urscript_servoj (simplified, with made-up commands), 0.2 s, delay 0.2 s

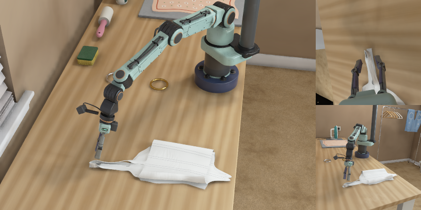R joints -15 74 -8 44 -9 38 54, 601 139 57, 38 9 -92, -48 -83 -28, 36. Camera 1136 1229 1216, -45 -64 -63, -82 57 1
servoj([-0.2628, 1.2881, -0.1412, 0.7756, -0.1620, 0.6707, 0.9435])
rq_move(156)

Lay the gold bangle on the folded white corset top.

servoj([-0.2975, 0.8927, -0.2506, 1.5094, -0.2272, 0.4455, 0.9117])
